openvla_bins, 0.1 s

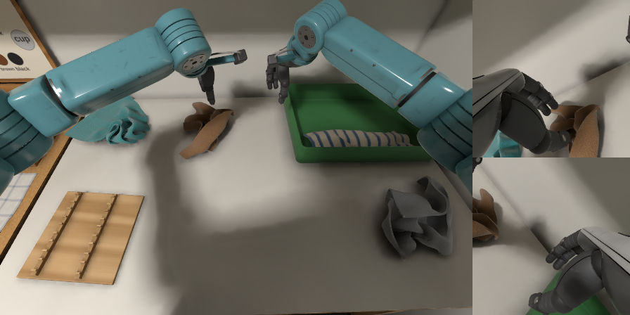R 109 -179 615, 1 65 76, -25 -73 63, 52, tips 15 13 124, 21 81 126, 4 81 126. L -66 -163 571, 14 52 84, 25 80 -54, 37, tips 15 -21 124, 21 -73 125, 4 -73 125. Base. Head 0 52. Camera 519, 0 -62 -78

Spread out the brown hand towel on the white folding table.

128 128 128 128 128 128 139 128 128 128 128 128 128 128 128 128 128 128 128 128 128 128 100 128 128 128 128 128 128 128 128 128 126 130 130 128 128
